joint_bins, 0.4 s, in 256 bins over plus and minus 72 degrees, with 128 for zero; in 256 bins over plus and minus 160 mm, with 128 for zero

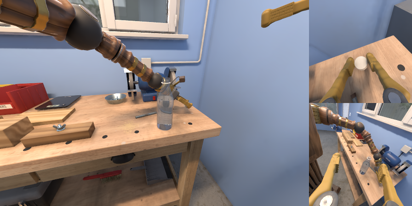R joints 136 21 25 94 47 -66 58, 463 -26 347, -20 94 -27, 98 21 0, 100. L joints 92 28 46 58 18 -25 81, 683 168 55, 50 -64 -59, -79 -61 0, 32. Torso joints 470. Camera 169 49 270, 78 49 -39, 53 -85 -1

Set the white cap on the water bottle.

106 137 149 151 165 177 82 247 160 134 113 160 130 145 144 38 128
